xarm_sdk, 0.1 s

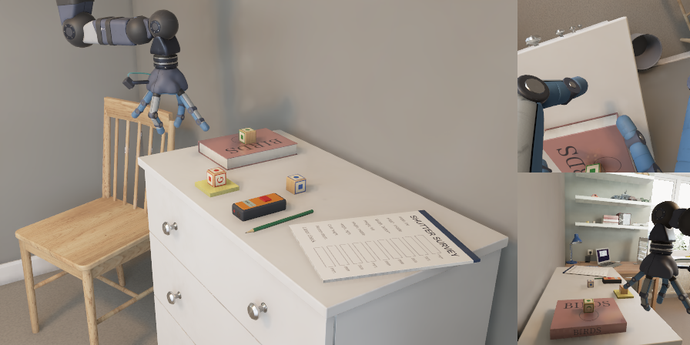R 260 136 90, 0 0 -100, -44 90 0, 48, tips 0 -33 147, 112 0 131, 0 31 146, -112 0 131. Base. Camera 1602 -504 556, -77 52 -38, 56 83 0
arm.set_servo_cartesian([259.9, 135.6, 89.9, -179.9, 0.1, -154.1])
arm.set_gripper_position(274)
arm.move_thumb(0.0, -33.1, 146.5)
arm.move_index(112.1, 0.0, 131.5)
arm.move_middle(0.1, 31.2, 146.2)
arm.move_ring(-112.1, 0.0, 131.5)
base.move(0.0, 0.0, 0.0)

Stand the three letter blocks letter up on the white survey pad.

arm.set_servo_cartesian([260.3, 135.5, 90.0, -179.9, 0.1, -154.1])
arm.set_gripper_position(276)
arm.move_thumb(0.0, -32.7, 146.8)
arm.move_index(115.1, 0.0, 128.3)
arm.move_middle(0.1, 32.6, 146.3)
arm.move_ring(-115.1, 0.0, 128.3)
base.move(24.9, -15.8, 2.7)
